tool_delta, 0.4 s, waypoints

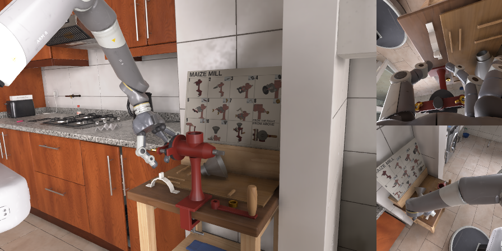R -112 279 906, 29 94 -19, 76 -11 64, 30, tips 0 -28 176, 30 123 158, 0 26 178, -30 125 157. Base. Camera 389, -1 18 98, 100 4 0

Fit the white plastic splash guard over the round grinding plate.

R500498505504519473501t500500500i500502498m500500500r500500500 B500500500
